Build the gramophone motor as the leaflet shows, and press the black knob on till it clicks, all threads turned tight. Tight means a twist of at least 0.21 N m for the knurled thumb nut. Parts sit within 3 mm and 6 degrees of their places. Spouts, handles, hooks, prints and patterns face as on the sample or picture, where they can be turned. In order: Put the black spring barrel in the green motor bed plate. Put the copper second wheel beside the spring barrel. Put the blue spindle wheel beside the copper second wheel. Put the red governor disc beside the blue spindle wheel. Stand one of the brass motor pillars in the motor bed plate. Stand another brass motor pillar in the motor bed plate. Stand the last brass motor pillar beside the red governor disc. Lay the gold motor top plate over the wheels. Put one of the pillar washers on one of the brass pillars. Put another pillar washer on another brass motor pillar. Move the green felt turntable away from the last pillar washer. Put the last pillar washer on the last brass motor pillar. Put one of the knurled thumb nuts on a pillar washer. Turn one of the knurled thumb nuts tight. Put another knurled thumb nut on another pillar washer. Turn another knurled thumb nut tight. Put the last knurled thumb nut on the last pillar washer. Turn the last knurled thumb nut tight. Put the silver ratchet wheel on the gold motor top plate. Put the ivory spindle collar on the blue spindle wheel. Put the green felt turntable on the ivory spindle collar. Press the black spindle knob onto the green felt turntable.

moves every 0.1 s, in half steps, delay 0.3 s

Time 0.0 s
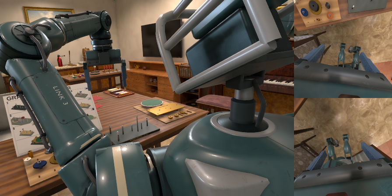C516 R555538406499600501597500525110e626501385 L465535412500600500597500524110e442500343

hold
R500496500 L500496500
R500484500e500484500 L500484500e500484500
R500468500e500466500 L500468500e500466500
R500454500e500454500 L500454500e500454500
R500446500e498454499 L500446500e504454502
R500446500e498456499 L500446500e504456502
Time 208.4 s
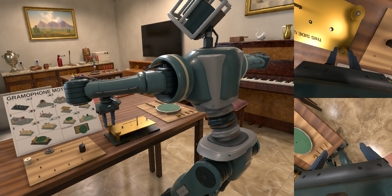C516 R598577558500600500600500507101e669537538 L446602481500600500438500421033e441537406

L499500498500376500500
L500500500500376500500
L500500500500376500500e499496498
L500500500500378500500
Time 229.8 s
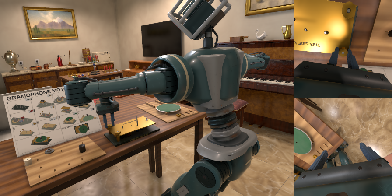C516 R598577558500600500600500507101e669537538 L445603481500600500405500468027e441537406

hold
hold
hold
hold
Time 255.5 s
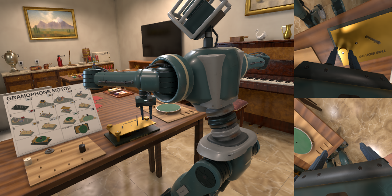C516 R598577558500600500600500507101e670537538 L495603499500600500405500470034e443533446

L500500500500378500500e499506498
L500500500500376500500
L500500500500376500500
L500500500500376500500e499506498
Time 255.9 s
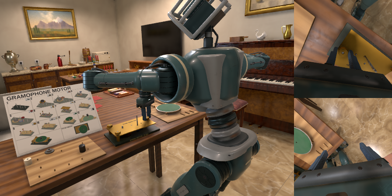C516 R598577558500600500600500507101e670537538 L495603499500600500462500407034e443535445

L500500500499376498500
L500500500499378498500
L500500500500376500500e499506498
L500500500498376501500
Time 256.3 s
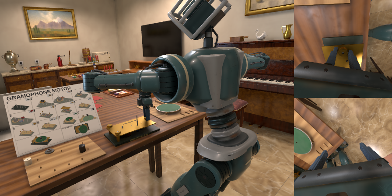C516 R598577558500600500600500507101e670537538 L495603499500600500549500413034e443536445

L500500500498376501500
L500500500500378500500
L500500500500378500500e498504496
L499500498500376500500
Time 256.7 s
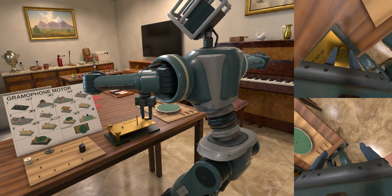C516 R598577558500600500600500507101e670537538 L495603499500600500599500483034e443538445

L500500500500376500500
L500500500500378500500
L500500500500378500500e498508496
L500500500500376500500
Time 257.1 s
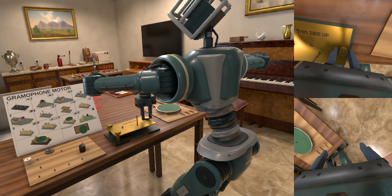C516 R598577558500600500600500507101e669537538 L495603499500600500575500566034e443540444

L500500500500380500500
L500500500500402500500
L500502500500430500489
L500500500500484500500e500496500
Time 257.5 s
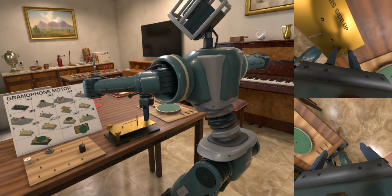C516 R598577558500600500600500507101e669538538 L495603499500600500497500600034e443543444

L500500500500538500500
L500500500500584500494
L500500500500610500500
L500500500500620500500e499486503
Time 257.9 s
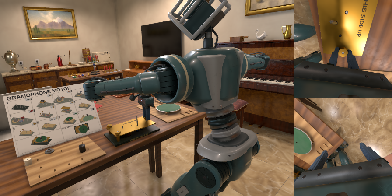C516 R598577559500600500600500507101e669537538 L495603499500600500464500593026e443543444

L500500500500624500500
L500500500500624500500
L500500500500624500500
L500500500500624500500e498486501
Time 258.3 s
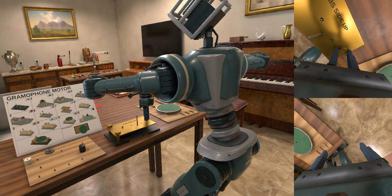C516 R598577558500600500600500507101e670537538 L495603499500600500540500592026e443541444

L500500500500624500500
L500500500500624500500
L499500498500626500500
L499500498500624500500e501488502
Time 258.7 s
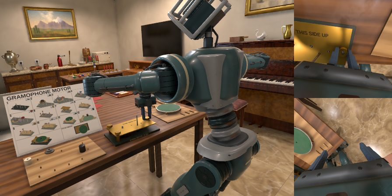C516 R598577558500600500600500507101e670537538 L495603499500600500596500527026e443539445

L499500498500624500500
L499500498500622500500
L499500498500624500500
L500500500500624500500e499486503
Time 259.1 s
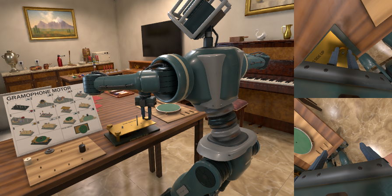C516 R598577559500600500600500507101e670536538 L495603499500600500581500442026e443537445

L500500500500624500500
L500500500500624500500
L500500500500624500500
L500500500500626500500
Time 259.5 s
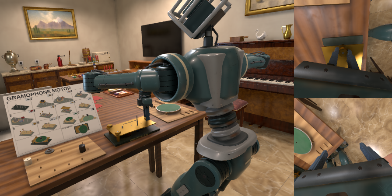C516 R598577558500600500600500507101e670538538 L495603499500600500505500400026e443535445

L500500500502624499500e498490501
L500500500502624499500
L500500500502624499500
L500500500500624500500
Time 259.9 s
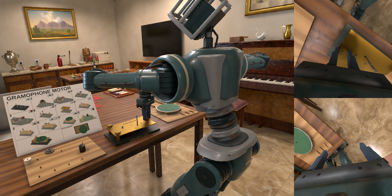C516 R598577558500600500600500507101e669537538 L495603499500600499426500433026e443534446

L500500500500620500500e502490504
L500500500500600500500
L500500500502572499500
L500500500502538499500
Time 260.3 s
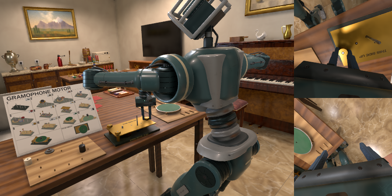C516 R598577558500600500600500507101e670537538 L495603499500600499401500516026e443532446

L500500500500514500500
hold
hold
L500500500500476500510
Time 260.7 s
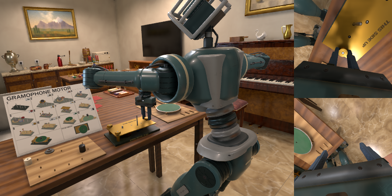C516 R598577558500600500600500507101e670537538 L495603499500600500417500556026e443532446

L500500500500450500508
L500500500500420500500e499502498
L500500500500400500500
L500500500500388500500
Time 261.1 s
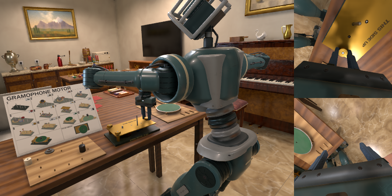C516 R598577558500600500600500507101e670537538 L495603499500600500412500547031e443532446

L500500500500384500500e500504500
L500500500500384500500
L500500500500384500500
L500500500498384501500e498504501
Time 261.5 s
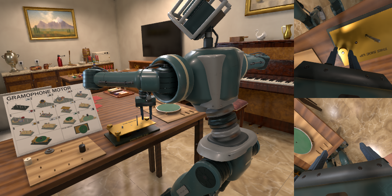C516 R598577558500600500600500507101e669537538 L495603499500600500403500477034e443533446

L500500500498384501500
L500500500500384500500
L500500500500386500500
L500500500500384500500e499506498
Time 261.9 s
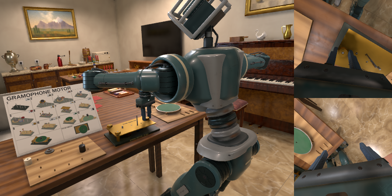C516 R598577558500600500600500507101e669538538 L495603499500600500452500412034e443534446

L500500500500384500500
L502500499500384500500
L500500500500386500500e499506498
L498500501500386500500
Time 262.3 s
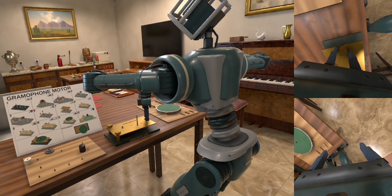C516 R598577558500600500600500507101e669537538 L495603499500600500532500405034e443536445

L500500500500386500500
L500500500500384500500e498508496
L500500500500384500500
L500500500500384500500
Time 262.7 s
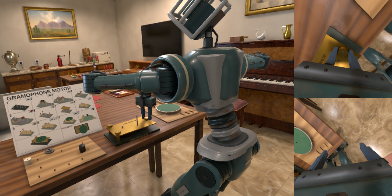C516 R598577558500600500600500507101e670537538 L495603499500600500591500459034e443538445

L500500500499384498500e498504496
L499500498499384498500
L500500500500388500500
L500500500500408500500
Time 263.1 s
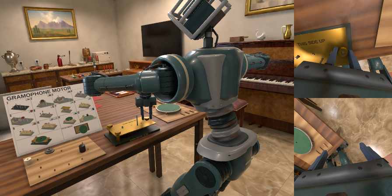C516 R598577558500600500600500507101e669538538 L495603499500600500592500540034e443540444

L500500500500436500485
L500500500500488500500
L500500500500538500500
L500500500500582500500e498486501
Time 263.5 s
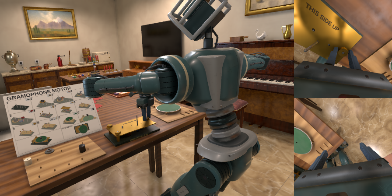C516 R598577558500600500600500507101e669538538 L495603499500600500543500591034e443541444

L500500500500608500500
L500500500500620500500
L500500500500624500500
L500500500500624500500e498488501
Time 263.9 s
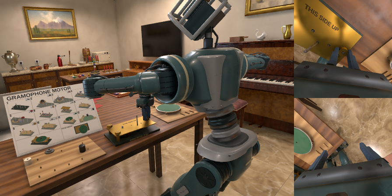C516 R598577559500600500600500507101e669538538 L495603499500600500570500571025e443540444

L500500500500622500490
L500500500502622499500
L500500500502622499500e501488502
L500500500503626501500
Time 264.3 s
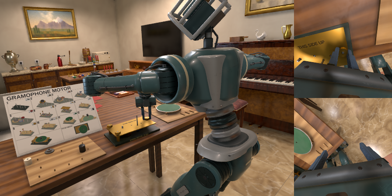C516 R598577558500600500600500507101e669538538 L495603499500600499600500491025e443538445

L500500500501628502500
L500500500500630500490
L500500500500628500500
L500500500500626500500e499486503
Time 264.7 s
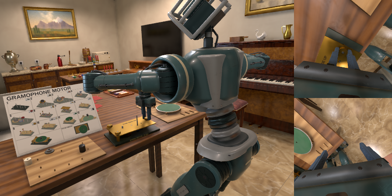C516 R598577558500600500600500507101e670537538 L495603499500600500559500419028e443536445

L500500500500622500500
L500500500500602500500
L500500500502574499500
L500500500502540499500
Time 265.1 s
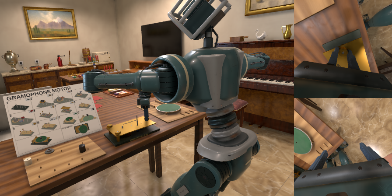C516 R598577558500600500600500507101e669538538 L495603499500600500473500404028e443534446

L502500499500516500500
hold
hold
L500500500500522500500
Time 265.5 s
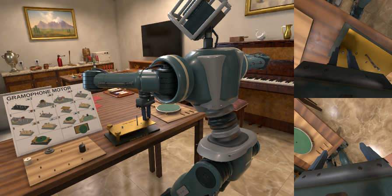C516 R598577558500600500600500507101e669538538 L495603499500600500435500424026e443534445

L500500500500546500500
L500500500500572500500e502492504
L500500500500590500500
L500500500500600500500
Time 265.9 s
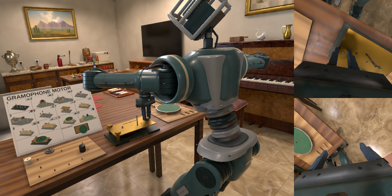C516 R598577558500600500600500507101e669538538 L495603499500600500428500431027e443534445

L500500500500602500500
L500500500502600499500e499488498
L500502500502598499500
L500500500500582500500
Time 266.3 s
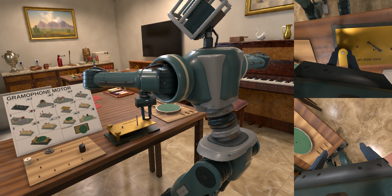C516 R598577558500600500600500507101e669538538 L495603499500600499401500488026e443533446

L500500500500560500500
L500500500500534500500
hold
hold
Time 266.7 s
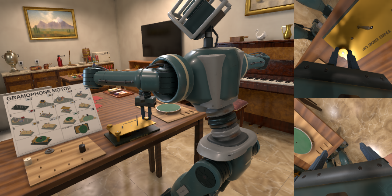C516 R598577558500600500600500507101e670537538 L495603499500600500412500548026e443531446

L500500500500502500490
L500500500500502500512
hold
hold
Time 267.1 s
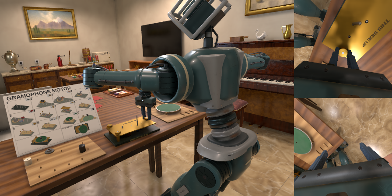C516 R598577558500600500600500507101e670537538 L495603499500600500417500556025e443531446

L500500500500500500500
L500498500
L500486500
L496472497500496500500
